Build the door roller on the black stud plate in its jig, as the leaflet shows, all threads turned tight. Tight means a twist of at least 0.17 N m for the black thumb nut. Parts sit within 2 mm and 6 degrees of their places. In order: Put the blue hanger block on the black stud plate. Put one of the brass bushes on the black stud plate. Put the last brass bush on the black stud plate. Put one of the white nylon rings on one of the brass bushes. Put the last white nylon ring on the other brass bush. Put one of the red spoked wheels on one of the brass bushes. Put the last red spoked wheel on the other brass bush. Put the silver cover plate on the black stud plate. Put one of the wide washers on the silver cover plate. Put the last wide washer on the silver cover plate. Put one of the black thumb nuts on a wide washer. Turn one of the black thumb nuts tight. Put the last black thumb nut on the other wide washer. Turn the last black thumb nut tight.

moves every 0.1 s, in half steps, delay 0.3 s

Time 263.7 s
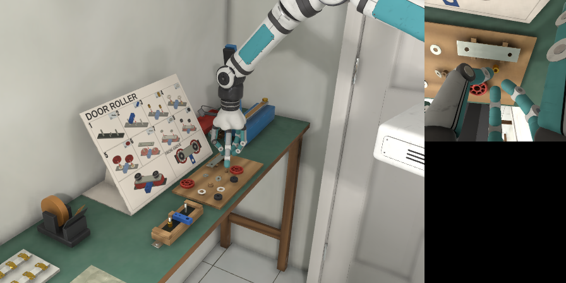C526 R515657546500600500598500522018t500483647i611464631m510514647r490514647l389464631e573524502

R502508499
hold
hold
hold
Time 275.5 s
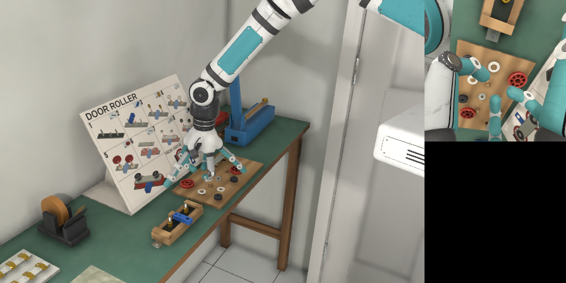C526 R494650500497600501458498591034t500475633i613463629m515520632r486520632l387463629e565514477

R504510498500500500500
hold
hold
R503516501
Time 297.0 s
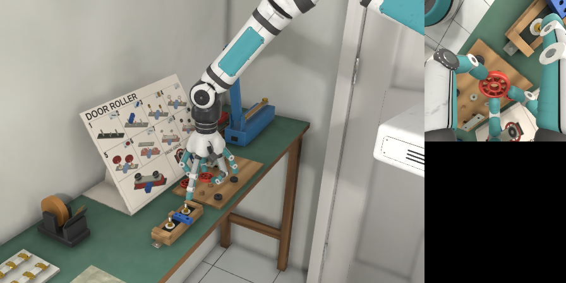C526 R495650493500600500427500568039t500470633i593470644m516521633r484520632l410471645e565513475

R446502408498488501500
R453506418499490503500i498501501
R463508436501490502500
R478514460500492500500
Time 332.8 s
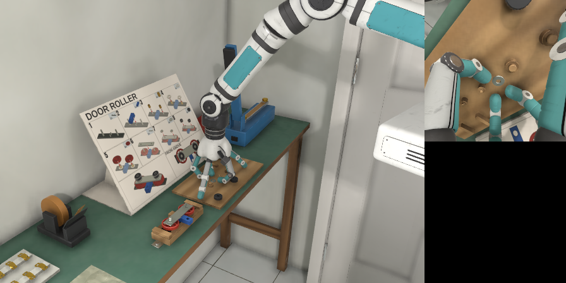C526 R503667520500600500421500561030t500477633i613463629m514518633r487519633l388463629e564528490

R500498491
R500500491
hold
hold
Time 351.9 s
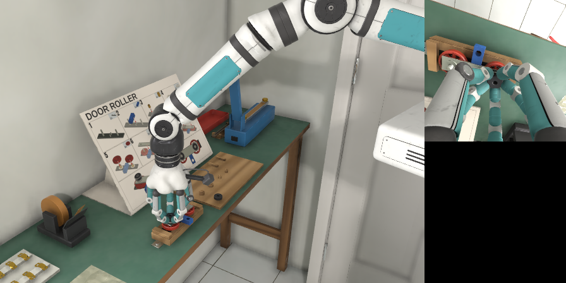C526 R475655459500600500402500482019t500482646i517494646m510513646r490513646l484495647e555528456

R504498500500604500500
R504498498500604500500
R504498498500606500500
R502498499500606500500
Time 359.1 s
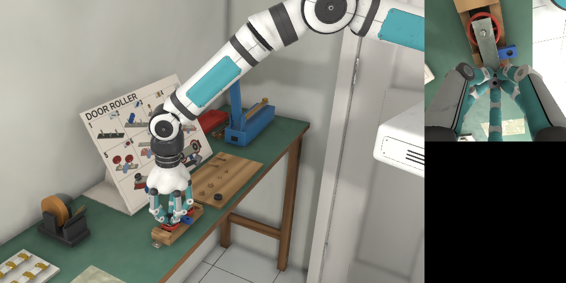C526 R475655459500600500478500402019t500482646i516495647m510513647r490514646l483495646e555528456

R504498498500602500500
R504498498500602500500
R503496501500602500500
R503496501500602500500
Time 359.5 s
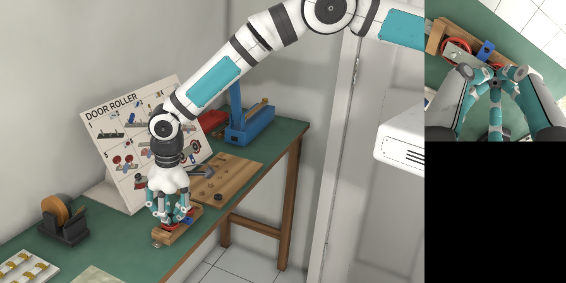C526 R475655459500600500417500445019t500482646i516495647m510513647r490514646l483495646e555528456

R503498501501602502500
R502498499501602502500
R504496498498602501500i488503494m492491494r505489494
R504496498498604501500
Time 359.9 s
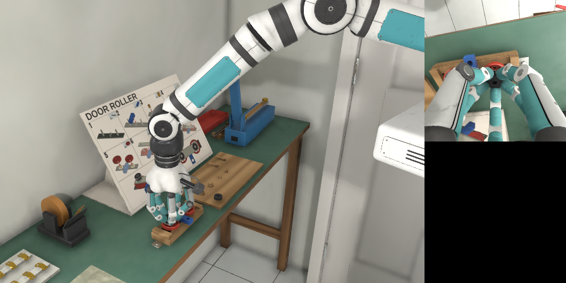C526 R475655459500600500402500518019t500482646i516495647m510513647r490514646l483495646e555528456

R503498501500604500500
R503498501500602500500
R504498498500602500500
R504496498500602500500
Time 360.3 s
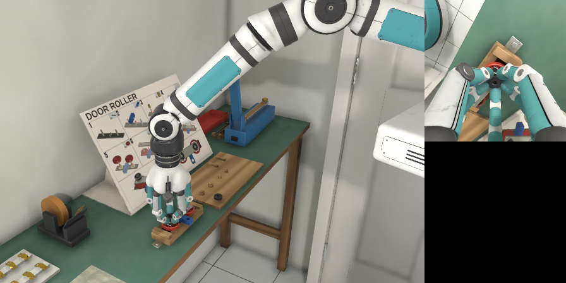C526 R475655459500600500451500587019t500482646i516495647m510513647r490514646l483494647e555528456

R504498498500602500500
R502498499500602500500
R502498499500602500500
R504498498501602502500t500509495i488502494m493491494l513503493
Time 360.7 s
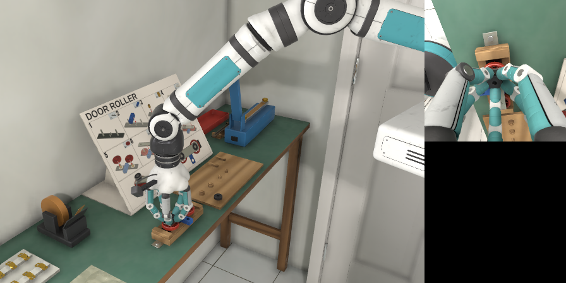C526 R475655459500600500525500597019t500482646i516495647m510513647r490514646l483494647e555528456

R504496498501602502500
R502496499500602500500
R502498499500576500500
R502496499500534500500
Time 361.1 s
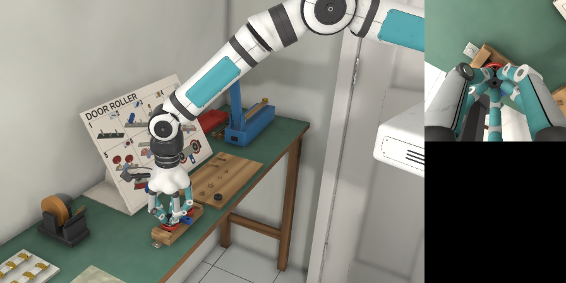C526 R475655459500600500585500552019t500482646i516495647m510513647r490514646l483494646e555528456

hold
hold
R502496499501496502500t500506497i491501496m495494496r504492496l509503495
R502496499501490502500t500502499i497500499m498498499r501498499l503501499
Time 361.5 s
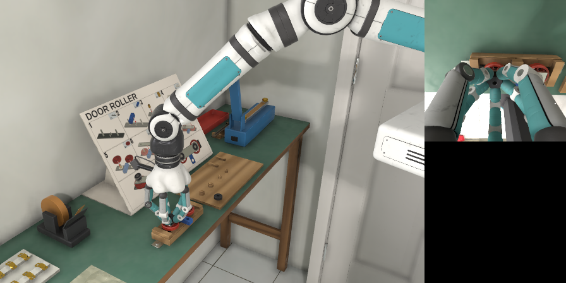C526 R475655459500600500599500511019t500482646i516495647m510513647r490514646l483494646e555528456

R502496499500478500500t500499500i501500500m501500500r500501500l499500500
R503498501500464500500m501500500
R503498501500436500500t500499500m501500500r500501500
R503498501500410500500t500499500i501499500m501500500r499501500l499500500
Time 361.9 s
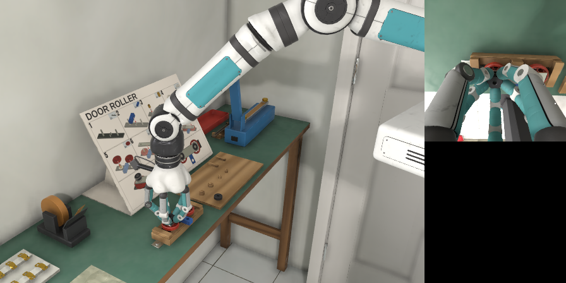C526 R475655459500600501599500514019t500482646i517495647m510514647r490514647l483494647e555528456

R503498501500398500500t500496499i503498499m502502499r498503499l497499499
R504498500500396500500t500497500m502503499r498503499
R504496498500396500500t500498500m501502500
R502496499500394500500i502499500m502502500
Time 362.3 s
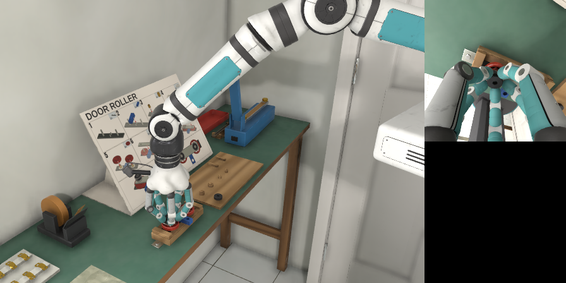C526 R475655459500600500576500565023t500480647i518494647m511515647r488516647l481494647e555528456

R503498501500394500500
R504498500500396500500m501501500l499500501
R504498500500396500500
R502498499500396500500
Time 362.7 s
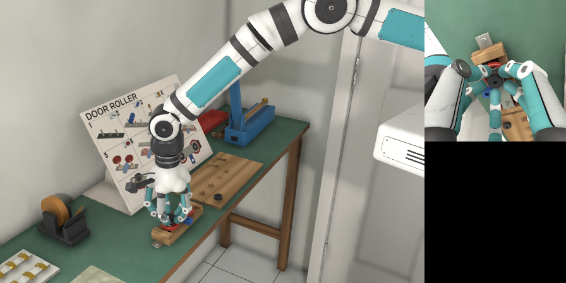C526 R475655459500600500507500600029t500478646i521493646m513518647r487519646l479493646e555528456

R502498499500396500500
R503498501500394500500
R503496501500394500500
R504496500502396499500
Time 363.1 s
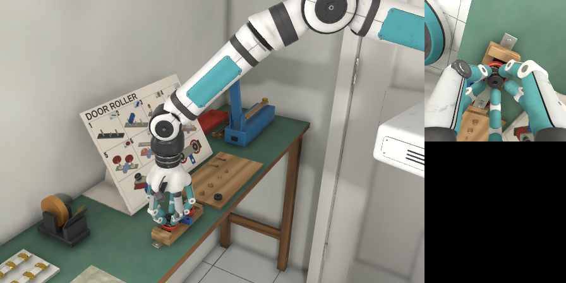C526 R475655459499600500435500576030t500477646i522493646m514518647r487519646l478493647e555528456

R502496499502396499500
R502498499500396500500
R502498499500396500500
R503498501500396500500
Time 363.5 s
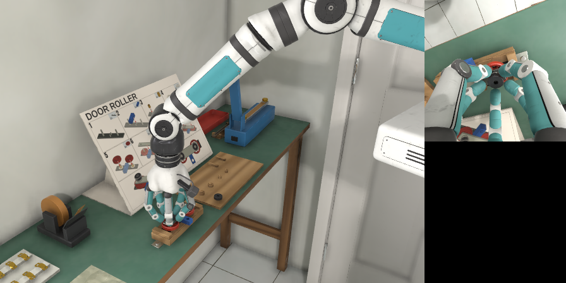C526 R475655459500600500400500507030t500477646i522493646m514518647r487519646l478493647e555528456

R502496499500394500500
R504498498500394500500
R504496498500396500500
R503496501500396500500
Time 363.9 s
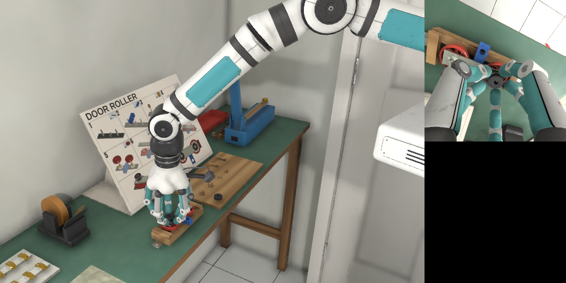C526 R475655459500600500418500442030t500477646i522493646m514518647r487519646l478493647e555528456

R503496501501396502500
R503498501501396502500
R502498499500396500500
R504498498500394500500
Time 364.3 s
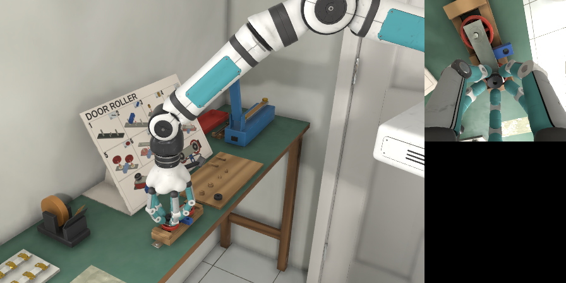C526 R475655459500600500494500400030t500477646i522493646m514518647r487519646l478493647e555528456

R503498501500394500500
R503496501500396500500
R503498501500396500500
R502498499500422500500
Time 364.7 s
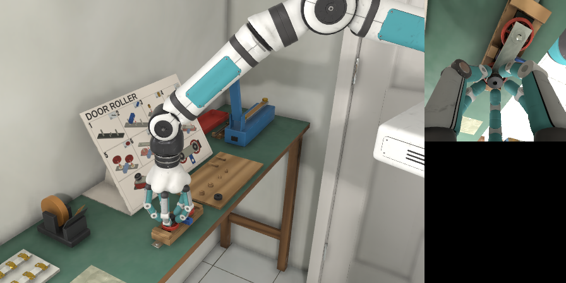C526 R475655459500600500559500419030t500477646i522493646m514518647r487519646l478493647e555528456

R504498498500466500500
R504496498501492502500
hold
Rr499501501l501500500
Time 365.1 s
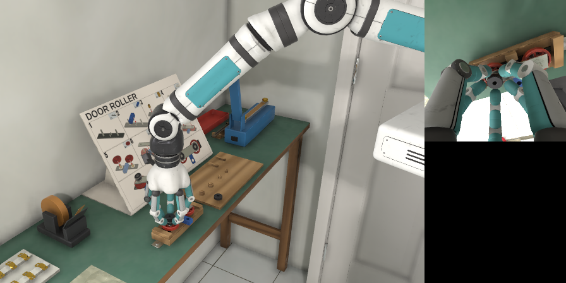C526 R475655459500600500598500480030t500477646i522493646m514518647r487519646l478493647e555528456

R503498501500504500500t500503500i497501500m497497500r501498501l504501500
R503498501500508500500t500505500i496502500m497496500r502497500l505502500
R503498501500512500500i496502500m497496500r503496500l505502500
R503498501500516500500t500505500i495502500m497496500r503495500l506502500
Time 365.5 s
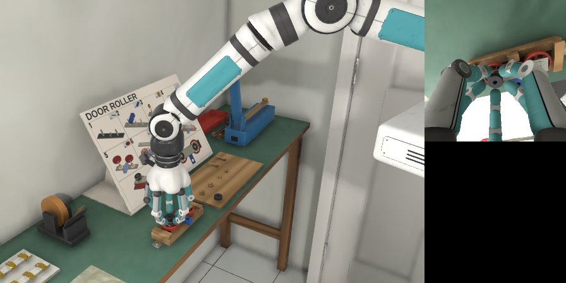C526 R475655459500600500598500480030t500478646i522493646m514518647r486519646l478493647e555528456

R503498501500526500500t500499500i495501500m497495500r503496500l504501500
R504498500500542500500t500499500i497501500m499500500r500499500l501500499
R504498498500564500500t500504498i496502497m496495497r503495497l507502496
R502500499500586500500t500509496i492504494m494493494r505492494l512503493
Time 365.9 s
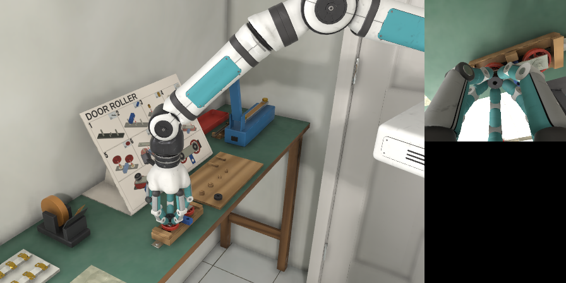C526 R475655459500600500595500470021t500482647i518494647m511515647r489516647l482495648e555528456

R502498499500600500500t500511495i489505493m492490493r507489493l515504492
R503498501500602500500m492490493
R503496501501602502500i489503494
R503496501501602502500l513503493
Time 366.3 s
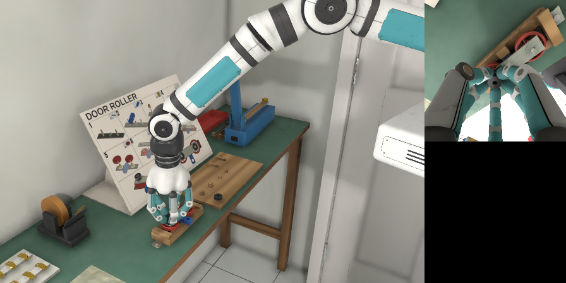C526 R475655459500600500567500425019t500482646i516495646m511513647r490515646l483495647e555528456

R502496499498602501500t500508496m491490493
R502498499498602501500
R502498499500602500500
R504496498500602500500
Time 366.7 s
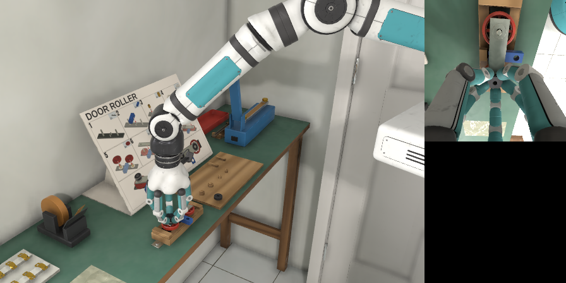C526 R475655459500600500496500400019t500483646i516495646m511513647r490515646l483495647e555528456

R504496498500604500500
R503498501500604500500
R503498501500602500500
R503496501500602500500
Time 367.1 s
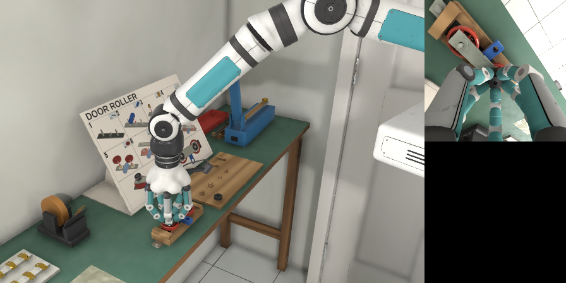C526 R475655459500600500435500424019t500483646i516495646m510513647r490515646l483495647e555528456

R503496501500602500500
R502498499498602501500
R504498498499602503500
R504496500501602502500r505489494l513503493
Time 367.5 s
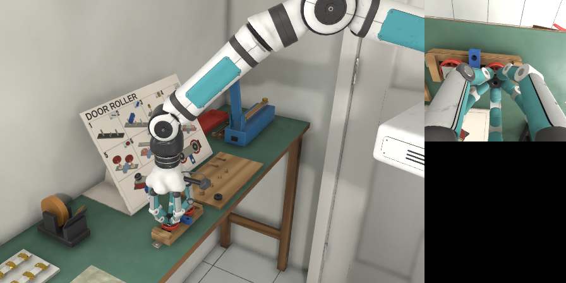C526 R475655459500600500400500501019t500483646i516495646m510513647r490515646l483495647e555528456

R504498500500602500500
R502498499500602500500
R502498499500602500500
R502498499500602500500
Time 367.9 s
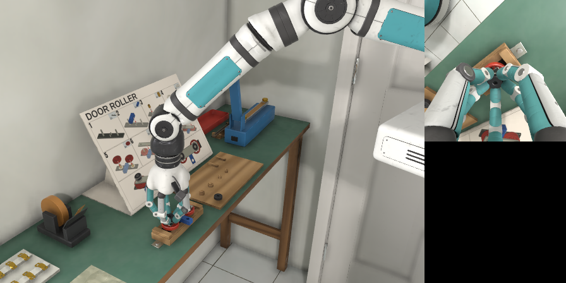C526 R475655459500600500429499570019t500483646i516495646m510513647r490514646l483495647e555528456

R503498501498602501500
R504498500498602501500
R504496500500604500500
R502498499500604500500
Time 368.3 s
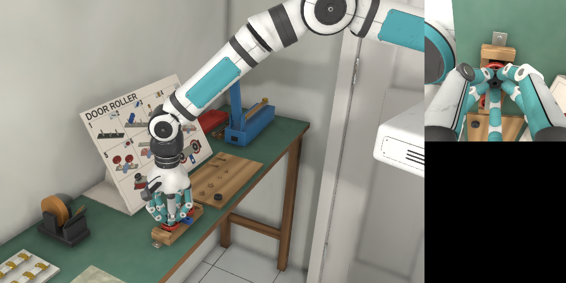C526 R475655459500600500498500600019t500483646i516495646m510514647r489514646l483495647e555528456

R502498499501602502500
R504498498500602500500
R504498498500602500500
R503498501500590500500
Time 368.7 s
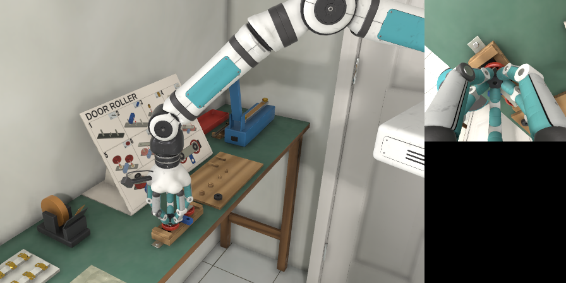C526 R475655459500600500569500573019t500483646i516495646m510513647r489514646l483494647e555528456

R503498501500550500500
R502498499500516500500
Rt500509495i489502494r506490494
hold
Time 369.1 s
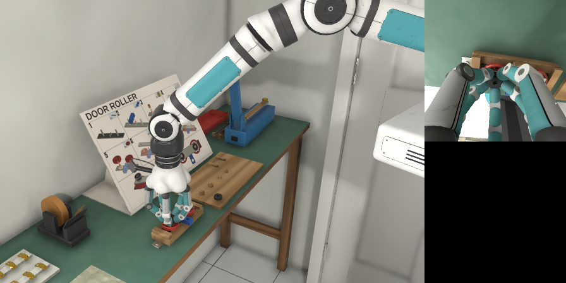C526 R475655459500600500598500518019t500483646i516495646m510513647r489514646l483494647e555528456

Rt500506497i493501497m494494496r504493497l508502496
R504496500500494500500t500501499i498500499m499498499r501498499l502501499
R504496500500488500500t500499500i501500500m501500500r499500500l499500500
R502498499500478500500m501501500r499501500
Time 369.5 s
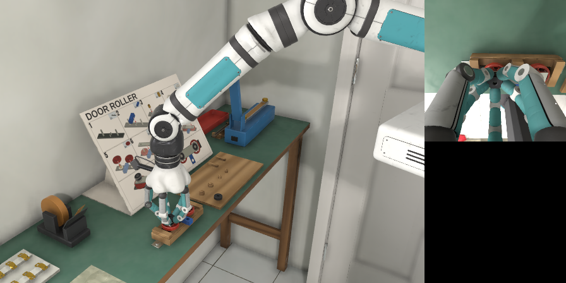C526 R475655459500600500599500511019t500483646i516495646m510514647r489514646l483494647e555528456

R502498499501460502500t500499500i501500500
R503498501501428502500m501501500r500501500l499500500
R503498501500406500500t500496500i503498500m502503500r498503500l496499500
R503498501500398500500m502503499l496499499
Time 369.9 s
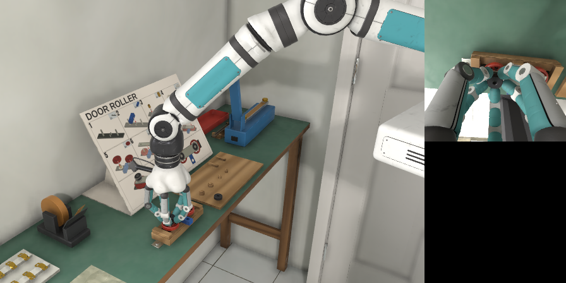C526 R475655459500600500596500529022t500481647i518495647m511515647r488515647l482494647e555528456

R502496499500396500500
R504496498500394500500
R504498498500394500500
R503498501500396500500
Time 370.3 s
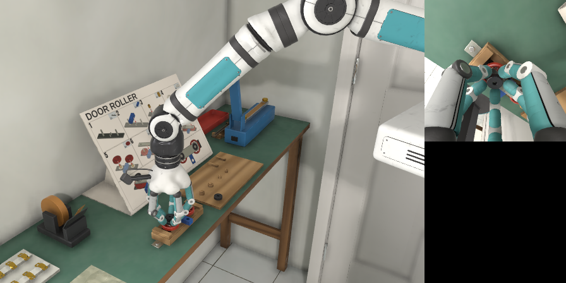C526 R475655459500600500551500586029t500477647i521493646m513518646r486518647l479493646e555528456

R503496501500396500500
R503496501500396500500
R502498499500396500500
R502498499500396500500
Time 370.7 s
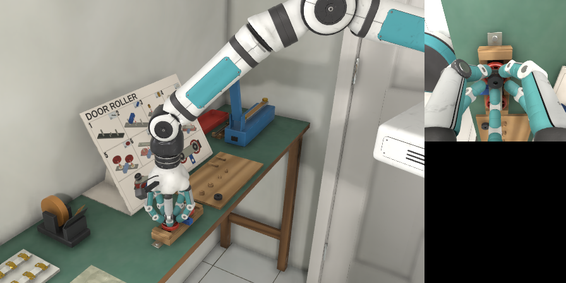C526 R475655459500600500484500599030t500477647i521493647m513518646r486518647l478493646e555528456

R502498499500394500500
R503496501500394500500
R503496501500396500500
R503496501500396500500
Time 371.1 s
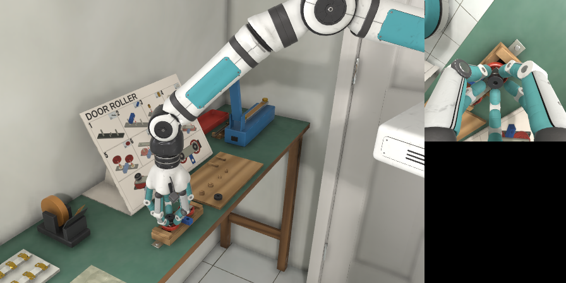C526 R475655459500600500413500550030t500477647i521493647m513519646r486518647l478493646e555528456

R504498498500396500500
R504498498500396500500
R502498499500396500500
R503496501500396500500
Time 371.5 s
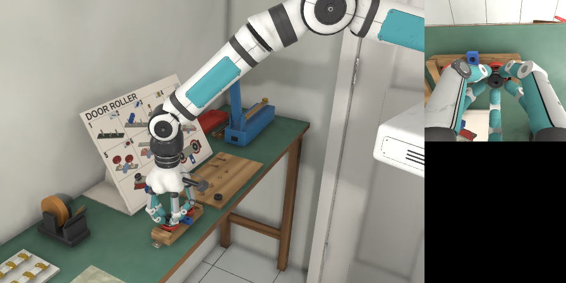C526 R475655459500600500401500484030t500477647i521493647m513519646r486518647l478493646e555528456

R503498501500396500500
R503498501501394502500
R504498498501394502500
R504496498500396500500
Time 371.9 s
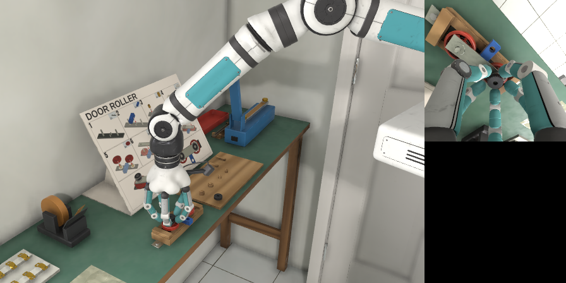C526 R475655459500600500450500413030t500477647i521493647m513519646r486518647l478493646e555528456

R503496501500396500500
R503498501500396500500
R502498499500396500500
R504498498500396500500
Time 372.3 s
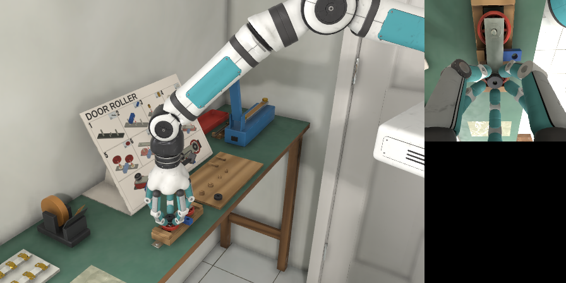C526 R475655459500600500526500404030t500477647i521493647m513519646r486518647l478493646e555528456

R503496501500394500500
R503496501500398500500
R502498499501432502500
R502498499501472502500
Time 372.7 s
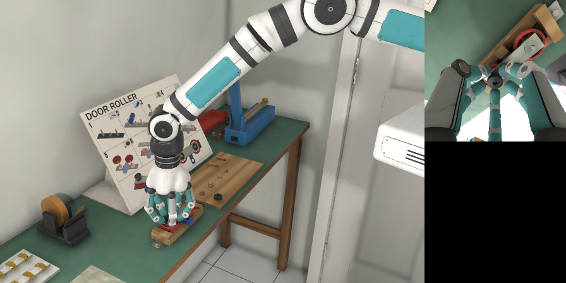C526 R475655459500600500587500451030t500477647i521493647m513519646r486518647l478493646e555528456

hold
hold
R504498500500504500500t500501500i499500500r501499500
R504498500500510500500t500505500i496501500m498497500r503496500l504501500
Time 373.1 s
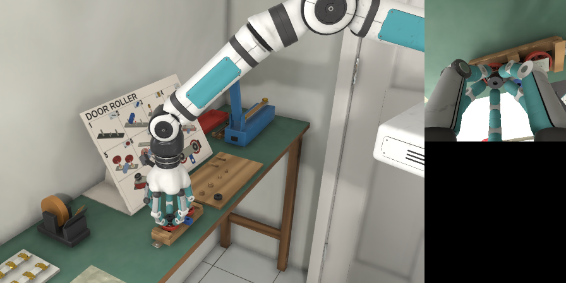C526 R475655459500600500598500480030t500477647i521493647m513519646r486518647l478493646e555528456

R503496501500514500500i495502500r504496500
R502496499500520500500t500505500i495502500m498497500r504496500
R502498499500534500500t500505500i495502500m497496500r504495499l504502500
R502498499500550500500t500501500i499500500r500499499l504502500
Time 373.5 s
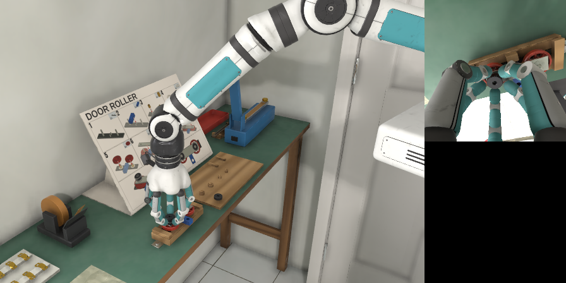C526 R475655459500600500597500474024t500481647i519494647m512517646r488516647l480493646e555528456

R504498500498574501500t500500499m497496500l504502500
R504498500498592501500t500504498i495502497m498498498r503495497l502501498
R503498501500600500500t500508497i490504495m496495496r506491496l507502496
R502500499500602500500t500511495i486505493m493491493r509487493l511503493
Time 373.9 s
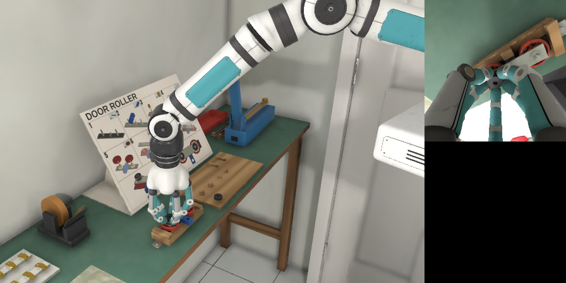C526 R475655459500600500580500440021t500482647i518494648m511515647r490516647l482494647e555528456

R502498499500602500500r508487492l512503493
R502498499500602500500t500510495
R502498499500602500500i487504493m493491494r507487493l511503494
R502498499500602500500
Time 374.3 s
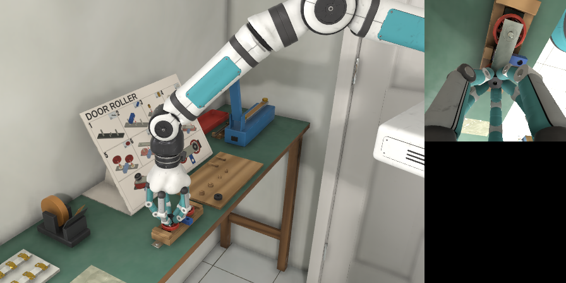C526 R475655459500600500516500401019t500483647i516495647m510514646r491515647l483495646e555528456

R503498501500602500500
R503498501500602500500
R503498501500602500500
R502498499500602500500
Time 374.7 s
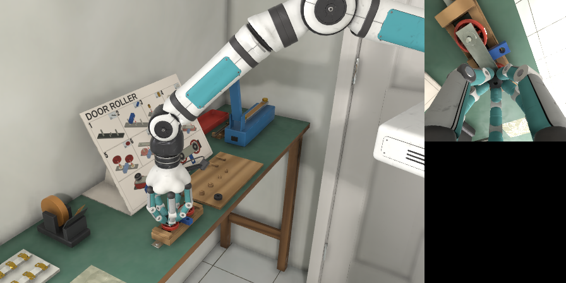C526 R475655459500600500452500413019t500483647i516495647m510514646r491515647l483495646e555528456

R502498499500602500500
R503498501501602502500
R503498501501602502500
R504498500500602500500
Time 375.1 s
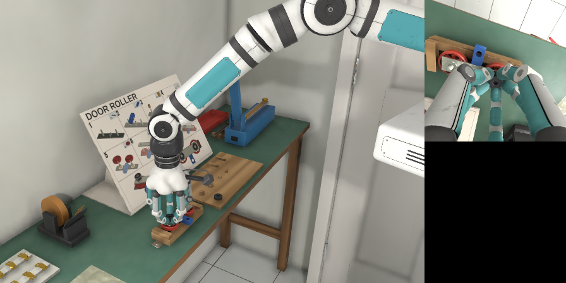C526 R475655459500600500404500471019t500483647i516495647m510514646r491515647l483495646e555528456

R504498500498602501500
R504498500498604501500
R503498501500604500500
R502498499500602500500
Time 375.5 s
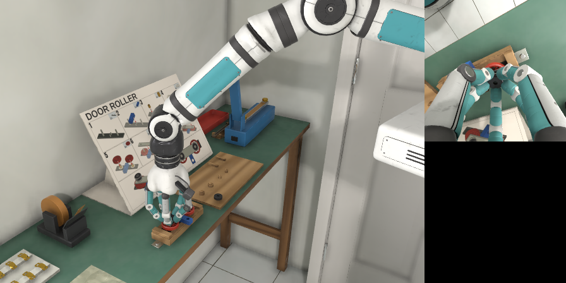C526 R475655459500600500411500545019t500483647i516495647m510514646r491515647l483495646e555528456

R502498499500602500500
R502498499500602500500
R504498498500602500500
R504498498501602502500
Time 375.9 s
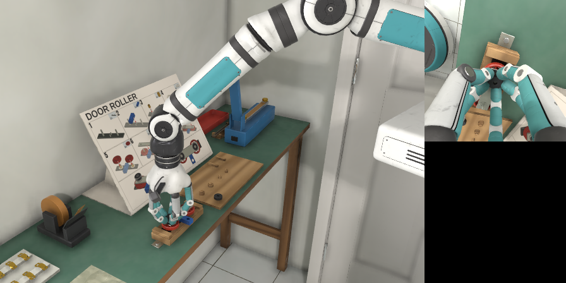C526 R475655459500600500477500597019t500483647i516495647m510514646r491515647l483495646e555528456

R503498501501602502500
R503498501500602500500
R502498499500602500500
R504498498500602500500
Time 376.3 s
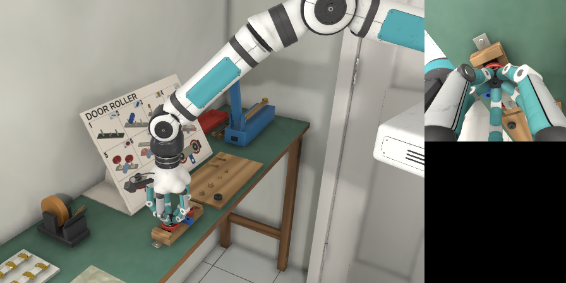C526 R475655459500600500543500590019t500483647i516495647m510514646r491515647l483495646e555528456

R504498498500602500500
R503498501500576500500i486503493m492492494r506486492l510502495
R502498499500534500500
hold
